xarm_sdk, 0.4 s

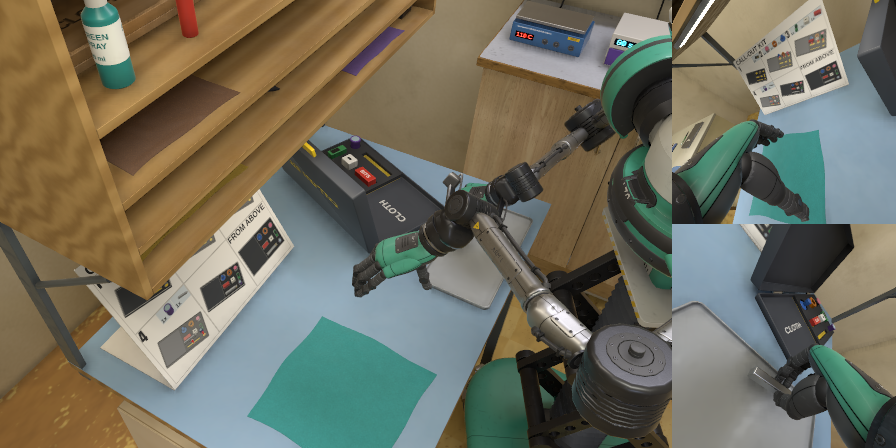R 313 -214 858, -11 -17 -98, 90 -43 -3, 8, tips 14 35 124, 23 58 126, 6 59 125, -10 40 61, -21 39 55. L 488 99 1021, 0 0 -100, -100 0 0, 96, tips 15 12 123, 21 -106 124, 4 -106 125, -13 -107 122, -28 -104 102. Base. Camera 536 775 1846, 6 -70 -71, -100 -8 0
right.set_servo_cartesian([313.5, -213.9, 858.2, -178.5, 11.5, 65.1])
right.set_gripper_position(74)
right.move_thumb(14.2, 35.1, 123.8)
right.move_index(23.2, 57.9, 125.7)
right.move_middle(5.9, 59.1, 124.8)
right.move_ring(-9.7, 40.2, 61.2)
right.move_little(-20.6, 39.1, 55.3)
left.set_servo_cartesian([488.2, 99.2, 1020.8, 180.0, 0.0, -89.9])
left.set_gripper_position(850)
left.move_thumb(15.1, 12.0, 123.1)
left.move_index(21.1, -105.7, 124.2)
left.move_middle(4.0, -106.2, 125.3)
left.move_ring(-12.5, -106.9, 121.6)
left.move_little(-28.1, -104.4, 102.2)
base.move(0.0, 0.0, 0.0)

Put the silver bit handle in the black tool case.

right.set_servo_cartesian([384.1, -247.6, 873.2, -169.0, 15.2, 79.0])
right.set_gripper_position(0)
right.move_thumb(18.1, 59.1, 113.8)
right.move_index(21.0, 44.7, 120.7)
right.move_middle(5.4, 48.4, 119.9)
right.move_ring(-9.6, 40.7, 57.9)
right.move_little(-20.8, 39.6, 53.0)
left.set_servo_cartesian([488.6, 99.3, 1020.6, 180.0, 0.0, -89.9])
base.move(0.1, 0.0, 0.0)
